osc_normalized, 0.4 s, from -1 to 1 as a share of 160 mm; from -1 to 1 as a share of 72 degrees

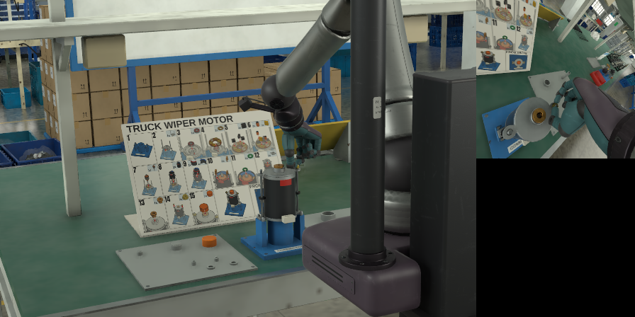R 561 -30 180, 1 -2 -100, 61 -79 2, 1, tips 17 35 106, 19 59 108, 7 44 69, -10 41 61, -21 40 56. Base. Camera -1074 771 662, 90 -36 -24, -38 -93 -3

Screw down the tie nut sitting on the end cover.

[0.002, -0.004, 0.008, -0.001, 0.005, 0.504, 0.88, 0.000, -0.006, -0.005, -0.004, 0.012, 0.000, 0.000, 0.000, 0.022, 0.001, 0.000, 0.010, -0.003, 0.000, 0.010, 0.000, 0.000, 0.000]
